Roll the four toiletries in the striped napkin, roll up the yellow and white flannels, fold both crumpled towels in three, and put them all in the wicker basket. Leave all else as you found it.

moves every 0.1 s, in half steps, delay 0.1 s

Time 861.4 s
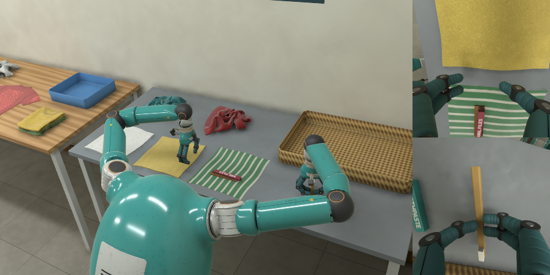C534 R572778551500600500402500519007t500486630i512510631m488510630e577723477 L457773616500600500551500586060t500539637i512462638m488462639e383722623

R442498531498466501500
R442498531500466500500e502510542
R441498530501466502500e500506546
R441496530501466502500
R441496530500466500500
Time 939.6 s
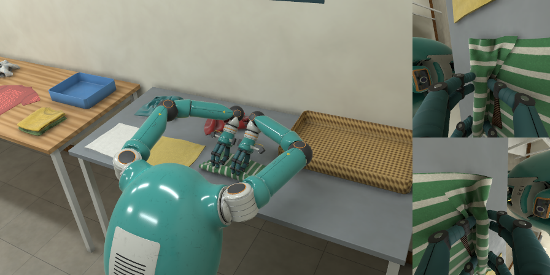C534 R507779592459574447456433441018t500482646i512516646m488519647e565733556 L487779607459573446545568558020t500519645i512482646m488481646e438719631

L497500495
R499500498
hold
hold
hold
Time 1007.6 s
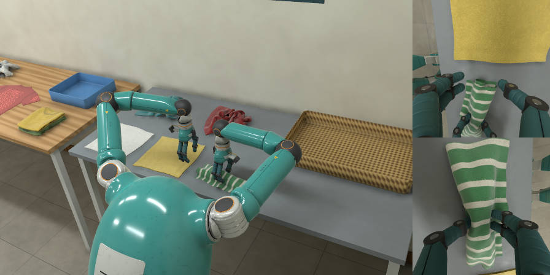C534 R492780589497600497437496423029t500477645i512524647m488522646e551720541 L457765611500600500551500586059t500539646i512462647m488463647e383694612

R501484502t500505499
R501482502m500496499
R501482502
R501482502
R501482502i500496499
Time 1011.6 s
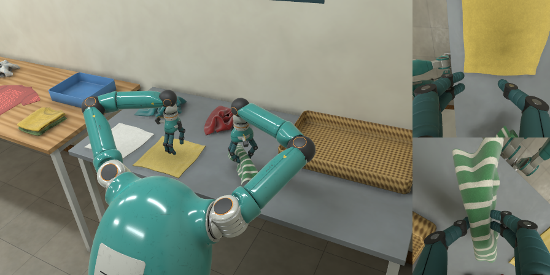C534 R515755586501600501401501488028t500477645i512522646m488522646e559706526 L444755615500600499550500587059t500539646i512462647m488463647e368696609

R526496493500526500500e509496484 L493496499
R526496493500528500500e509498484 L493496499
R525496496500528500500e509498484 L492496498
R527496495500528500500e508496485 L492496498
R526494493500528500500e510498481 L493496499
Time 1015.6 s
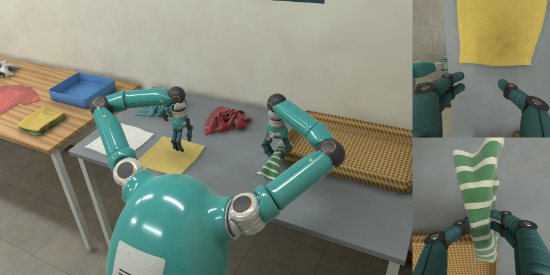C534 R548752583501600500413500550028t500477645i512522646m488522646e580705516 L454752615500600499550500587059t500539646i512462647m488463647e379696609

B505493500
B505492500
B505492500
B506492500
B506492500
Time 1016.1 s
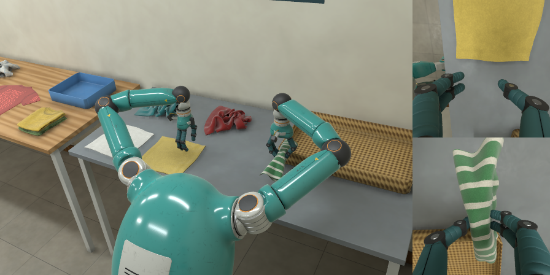C534 R553752584501600500413500550028t500477645i512522646m488522646e585705516 L459752615500600499550500587059t500539646i512462647m488463647e384696609

B506492500
B505492500
B505492500
B505493500
B504494500
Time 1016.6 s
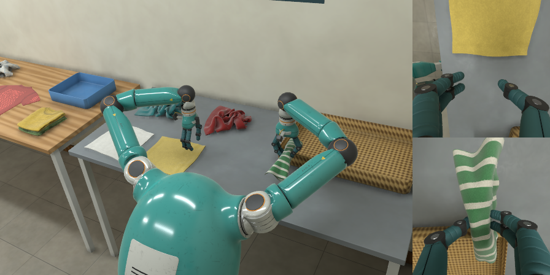C534 R558752584501600500413500550028t500477645i512522646m488522646e590705517 L464752616500600499550500587059t500539646i512462647m488463647e389696609

B503495500
B502497500
B502498500
hold
hold
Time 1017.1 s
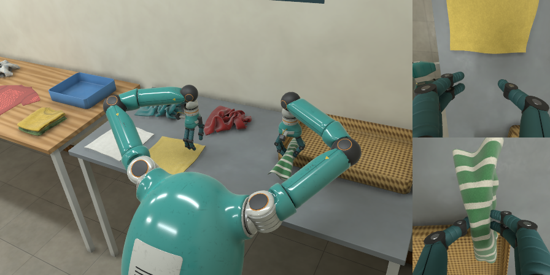C534 R560752584501600500413500550028t500477645i512522646m488522646e592705517 L466752616500600499550500587059t500539646i512462647m488463647e391696609

L500500500 B501498500
B502496500
B503495500
B504495500
B505494500
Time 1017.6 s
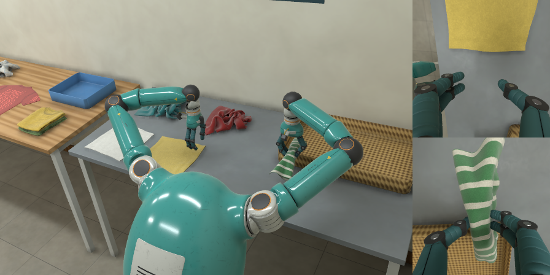C534 R562752584501600500413500550028t500477645i512522646m488522646e595705517 L468752616500600499550500587059t500539646i512462647m488463647e393696610

B505493500
B505492500
B506491500
B506491500
B506492500
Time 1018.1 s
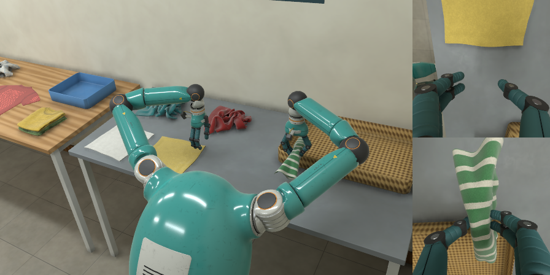C534 R567752585501600500413500550028t500477645i512522646m488522646e600705517 L473752616500600499550500587059t500539646i512462647m488463647e398696610

B506492500
B505492500
B504493500
B504495500
B503496500
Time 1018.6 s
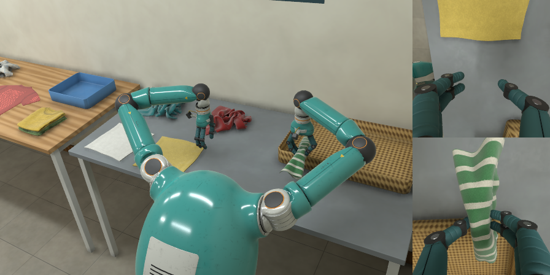C534 R572752585501600500413500550028t500477645i512522646m488522646e604705518 L478752617500600499550500587059t500539646i512462647m488463647e403696610

B502497500
B502498500
hold
B501499500
B501498500
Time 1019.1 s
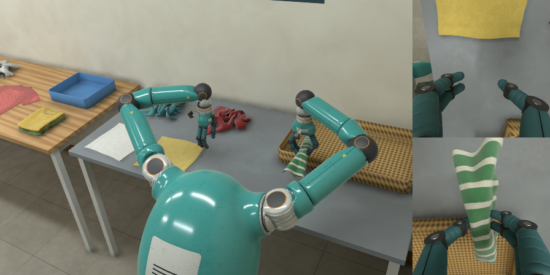C534 R573752586501600500413500550028t500477645i512522646m488522646e606705518 L479753617500600499550500587059t500539646i512462647m488463647e404696611

B502496500
B503495500
B504494500
B505494500
B505493500
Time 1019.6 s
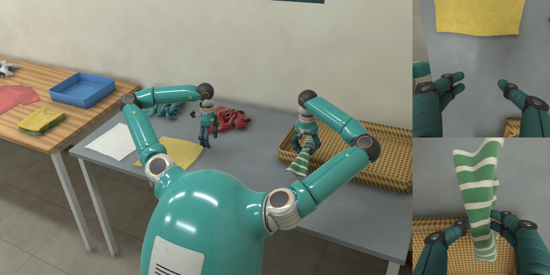C534 R576752586501600500413500550028t500477645i512522646m488522646e609705518 L482752617500600499550500587059t500539646i512462647m488463647e407696611

B505492500
B506491500
B506491500
B506492500
B505492500
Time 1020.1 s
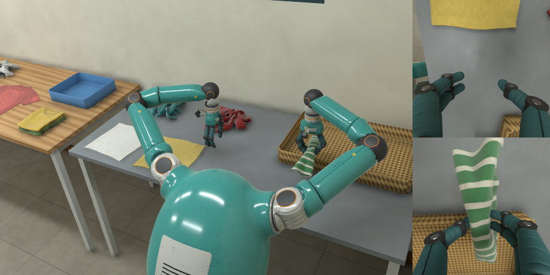C534 R582753586501600500413500550028t500477645i512522646m488522646e614705518 L488752618500600499550500587059t500539646i512462647m488463647e413696611

B505492500
B505493500
B504494500
B503495500
B503496500
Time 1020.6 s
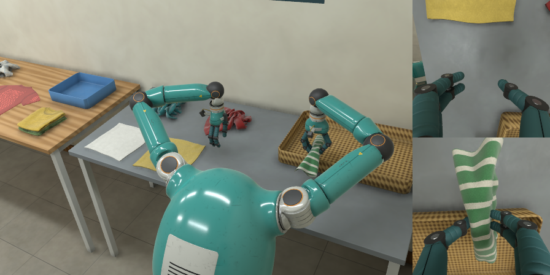C534 R586753586501600500413500550028t500477645i512522646m488522646e619705519 L492753618500600499550500587059t500539646i512462647m488463647e417696611

hold
hold
B501499500
hold
B502497500
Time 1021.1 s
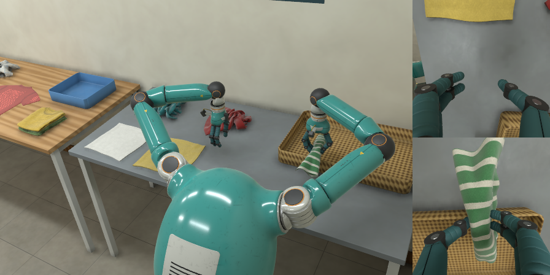C534 R587752586501600500413500550028t500477645i512522646m488522646e620705519 L493752618500600499550500587059t500539646i512462647m488463647e418696612

B503496500
B504494500
B504493500
B505493500
B505493500
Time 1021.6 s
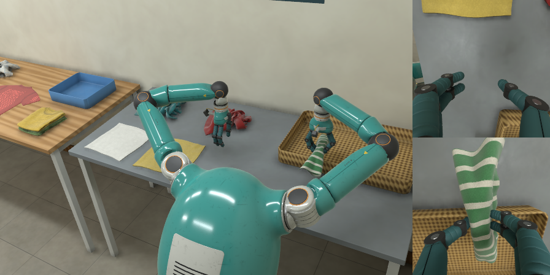C534 R591752587501600500413500550028t500477645i512522646m488522646e623705519 L497752618500600499550500587059t500539646i512462647m488463647e422696612

B506492500
B506491500
B506491500
B505492500
B505493500
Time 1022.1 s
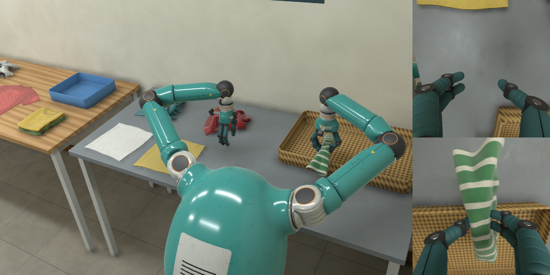C534 R597753587501600500413500550028t500477645i512522646m488522646e629705519 L502752619500600499550500587059t500539646i512462647m488463647e427696612

B505493500
B505494501
B504494500
B503496500
B502497500
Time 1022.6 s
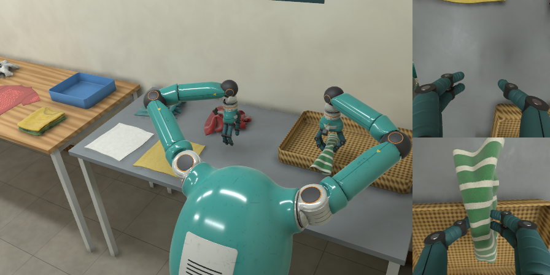C534 R600753587501600500413500550028t500477645i512522646m488522646e633705520 L506752619500600499550500587059t500539646i512462647m488463647e431696613

hold
hold
B501498500
B502496500
B504494500
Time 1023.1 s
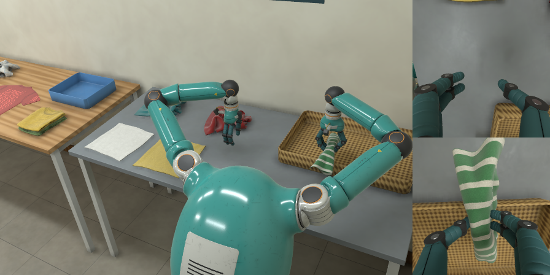C534 R601752587501600500413500550028t500477645i512522646m488522646e634705520 L507752619500600499550500587059t500539646i512462647m488463647e432696612

B505493500
B506493500
B505493500
B505492500
B505493500
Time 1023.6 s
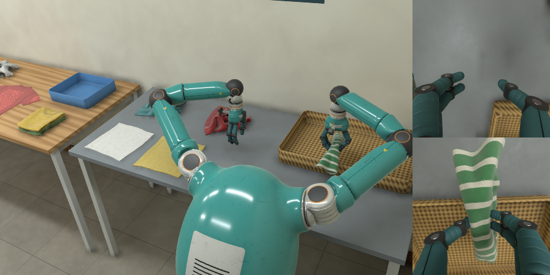C534 R606752588501600500413500550028t500477645i512522646m488522646e639705520 L512753620500600499550500587059t500539646i512462647m488463647e437696613

B504495500
B502496500
hold
hold
hold
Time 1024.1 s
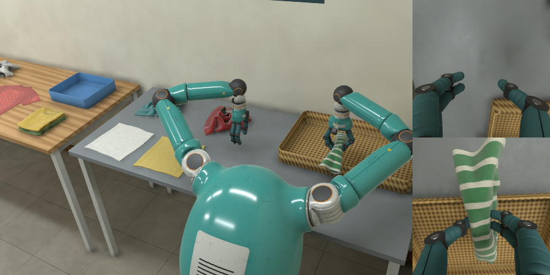C534 R608752588501600500413500550028t500477645i512522646m488522646e641705520 L514752619500600499550500587059t500539646i512462647m488463647e439696613

hold
hold
hold
hold
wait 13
R510500501499500498500
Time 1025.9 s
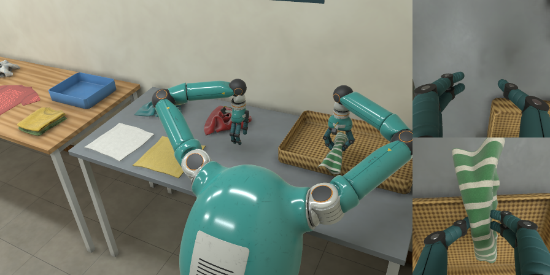C534 R608752588501600500413500550028t500477645i512522646m488522646e641705520 L514752620500600499550500587059t500539646i512462647m488463647e439696613

R522502502497500495500
R536504503496500493500
R543504504495500491500
R548502504494500489500
R549502506494500489500
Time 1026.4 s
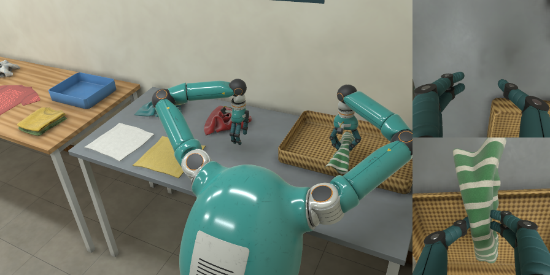C534 R618753589507600496414508550028t500477645i512522646m488522646e641705521 L514752620500600499550500587059t500539646i512462647m488463647e439696613

R549504506494500489500
R548506504494500489500
R548504504494500489500
R549504506494502489500
R549504506494502489500e495496507
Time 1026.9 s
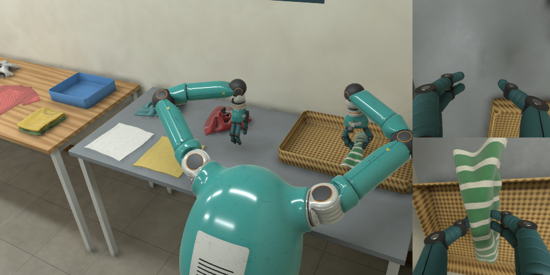C534 R631754590516598491415519549028t500477645i512522646m488522646e641706523 L514752620500600499550500587059t500539646i512462647m488463647e439696613

R549504506494500489500
R547502507494500489500
R548504504494500489500
R549504506494500489500
R549504506494500489500
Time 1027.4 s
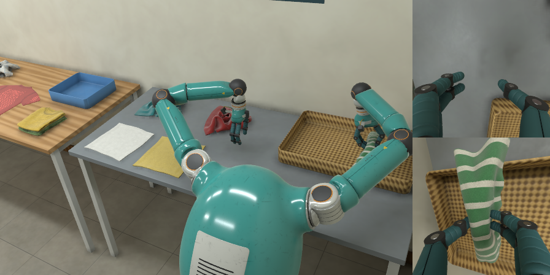C534 R645755591525596485417529548028t500477645i512522646m488522646e639707525 L514752620500600499550500587059t500539646i512462647m488463647e439697613

R548504504494500489500
R548504504494500489500
R549504506494500489500
R549504506494500489500
R549504506496500488500
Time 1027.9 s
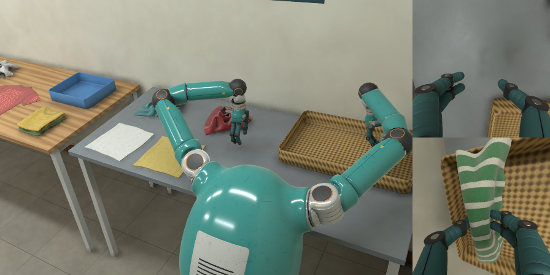C534 R658756592534592479421540546028t500477645i512522646m488522646e638708529 L514752620500600499550500587059t500539646i512462647m488463647e439697613

R549504506496500488500
R548504504494500489500e491502516
R546506505494500489500e489500517
R539510504495500491500
R530518502497500495500
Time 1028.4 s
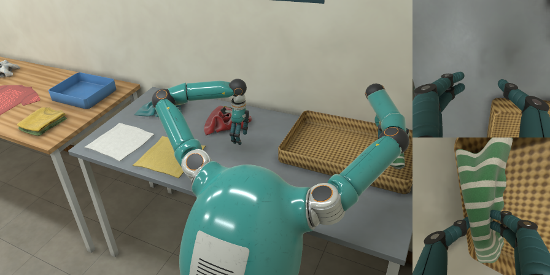C534 R671758593542587475425549544028t500477645i512522646m488522646e636710533 L514752620500600499550500587059t500539646i512462647m488463647e439696613

R519524501
R511526499
R506526499
R506524499
R506526499
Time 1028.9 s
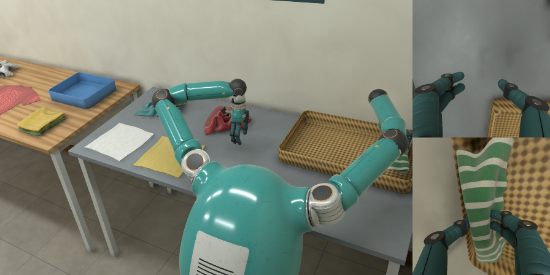C534 R674765593543587475425550544028t500477645i512522646m488522646e637713533 L514752620500600499550500587059t500539646i512462647m488463647e439696613

R506526499
R506524499
R504524500
R501522502
R497518504
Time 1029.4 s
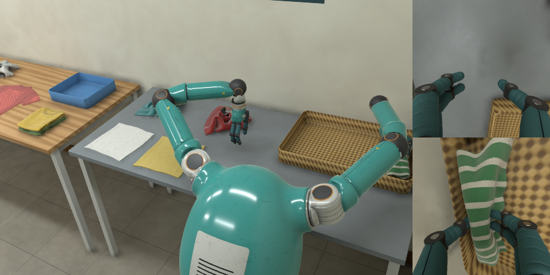C534 R675772593543587475425550544028t500477645i512522646m488522646e638716533 L514752620500600499550500587059t500539646i512462647m488463647e439696613

R496516505
R493514504
R491512505
R489510506
R488508507
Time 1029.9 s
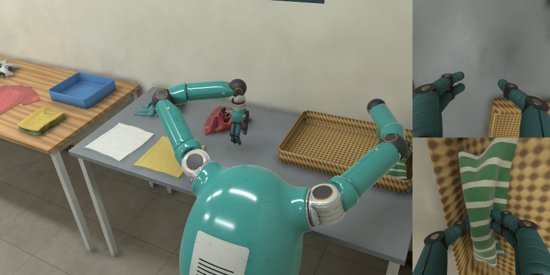C534 R673775594543587475425550544028t500477645i512522646m488522646e637718534 L514752620500600499550500587059t500539646i512462647m488463647e439696613

R488506507
R488506507
R488508507
R489506506
R494504506
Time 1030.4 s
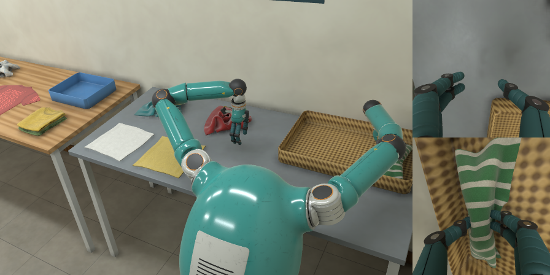C534 R670777596543587475425550544028t500477645i512522646m488522646e636719536 L514752620500600499550500587059t500539646i512462647m488463647e439696613

R496502502
hold
R500500500
hold
hold
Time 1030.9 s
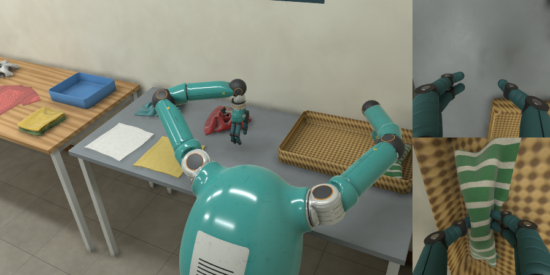C534 R670777596543587475425550544028t500477645i512522646m488522646e636719536 L514752620500600499550500587059t500539646i512462647m488463647e439696613

hold
R498502501
R496504502
R496504502
R496504502
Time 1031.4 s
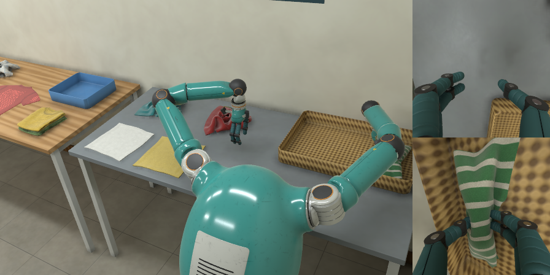C534 R669778596543587475425550544028t500477645i512522646m488522646e636720536 L514752620500600499550500587059t500539646i512462647m488463647e439696613

R496504502
R496506502
R496506502
R500500500
hold
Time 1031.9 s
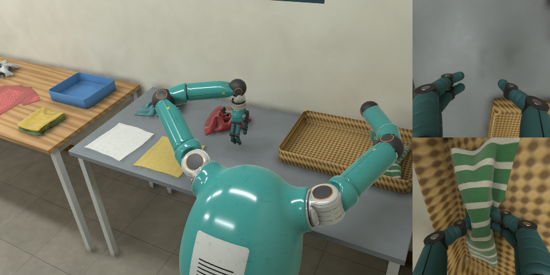C534 R669778597543587475425550544028t500477645i512521646m488522646e636720537 L514752619500600499550500587059t500539646i512462647m488463647e439696613

R502500499500500500500
hold
hold
hold
hold
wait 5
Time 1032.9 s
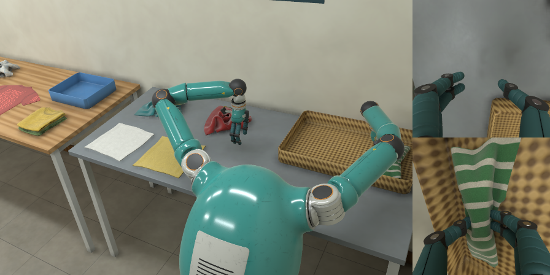C534 R669778597543587475425550544028t500477645i512521646m488522646e636720537 L514752620500600499550500587059t500539646i512462647m488463647e439696613

R502496499498500496500
R502492499496500493500
R502486499493500488500
R504482498491500484500
R505480497491500484500
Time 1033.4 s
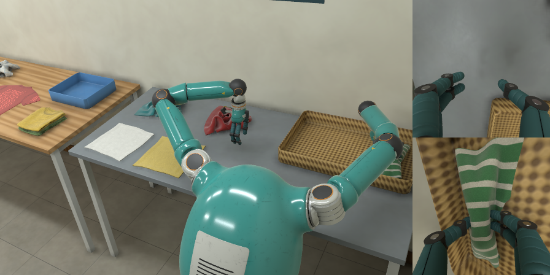C534 R670776596550582471429558541028t500477645i512522646m488522646e634719538 L514752620500600499550500587059t500539646i512462647m488463647e439696613

R507480496490500485500
R508482498489500483500
R507484496490500481500
R509488495489500479500
R511490494489500479500
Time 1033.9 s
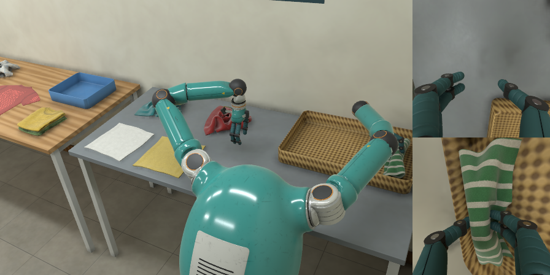C534 R672771595563569464440572535028t500477645i512522646m488522646e632718542 L514752620500600499550500587059t500539646i512462647m488463647e439696613

R512492493486500478500
R512492493486500478500
R508494493490500482500
R506496494493500488500
R505498497496500493500
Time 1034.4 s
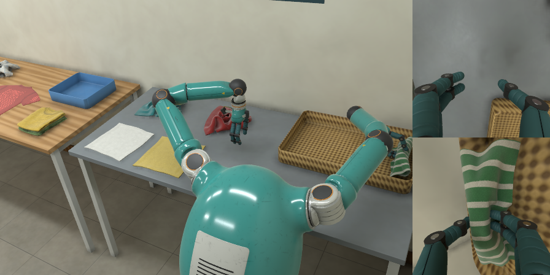C534 R675768593573554458453584527028t500477645i512522646m488523646e629720544 L514752620500600499550500587059t500539646i512462647m488463647e439696613

hold
R500500500
hold
hold
hold
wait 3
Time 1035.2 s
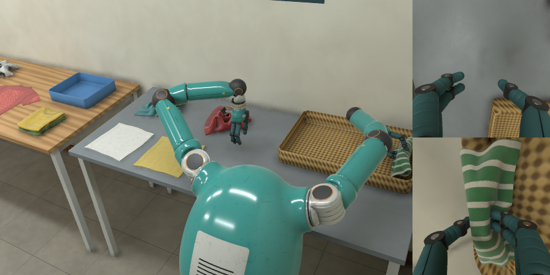C534 R675768593574553457454585526028t500477645i512522646m488523646e629720545 L514752620500600499550500587059t500539646i512462647m488463647e439696613

R500502500
R500506500
R497508499
R496510500
R495510503501502502500
R493510504
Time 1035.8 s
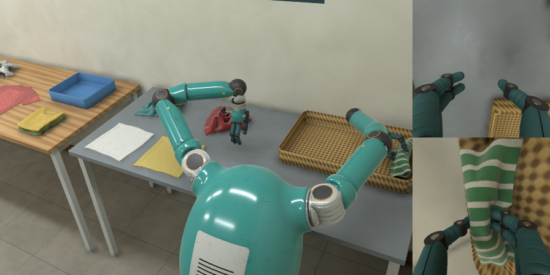C534 R675770593574553457454585527028t500477645i512522646m488523646e629721545 L514752620500600499550500587059t500539646i512462647m488463647e439696613

R491506505
R491506505
R491506505
R489506506
R490506507
